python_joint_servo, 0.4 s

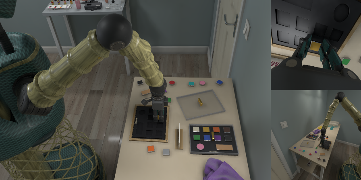R joints 141 27 1 122 -54 -27 69, 597 -353 30, 0 0 -100, 59 81 0, 36. Torso joints 578. Base. Camera 132 -1164 1136, 28 66 -69, 88 -47 -9
arm.servo_j([2.462, 0.478, 0.010, 2.127, -0.943, -0.463, 1.211])
arm.gripper.move(0.036)
torso.move(0.578)
base.move(0.000, 0.000, 0.000)

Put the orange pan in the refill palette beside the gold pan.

arm.servo_j([2.519, 0.507, -0.012, 2.150, -0.944, -0.496, 1.162])
arm.gripper.move(0.044)
